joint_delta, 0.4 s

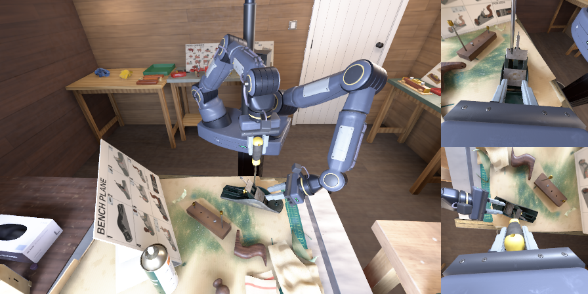R joints -66 65 -41 50 22 88 6, 428 203 268, -2 -1 -100, 52 -86 0, 32. L joints 48 42 14 101 26 57 41, 409 263 66, 9 -81 -57, -99 -11 0, 31. Torso joints 586. Base. Camera 939 345 670, -71 -38 -59, -44 90 -5

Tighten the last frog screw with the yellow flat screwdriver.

R517491555500450490273468 L500500500500500500500500
